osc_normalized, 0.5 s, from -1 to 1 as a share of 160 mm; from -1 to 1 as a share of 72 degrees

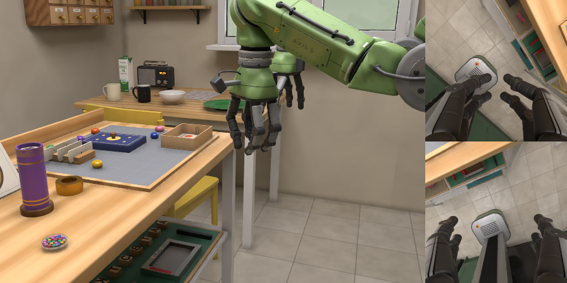R 367 -272 146, 4 2 -100, -40 -91 -3, 126, tips 18 -74 147, 18 74 147, -18 74 147, -18 -74 147. L 378 89 147, 2 -4 -100, 73 -68 4, 19, tips 18 20 147, 18 -16 147, -18 -16 147, -18 16 147. Base. Camera 237 837 377, 27 -92 -29, -96 -28 0

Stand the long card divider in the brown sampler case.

[0.000, 0.000, 0.000, 0.000, 0.000, 0.000, -1.00, 0.000, 0.000, 0.000, 0.000, 0.000, 0.000, 0.000, 0.000, 0.000, 0.000, 0.000, 0.000, 0.000, 0.000, 0.000, 0.000, 0.000, 0.000, 0.90, 0.000, 0.007, 0.002, 0.000, -0.001, 0.000, 0.000, -0.001, 0.000, 0.000, 0.001, 0.000, 0.000, 0.000, 0.000]
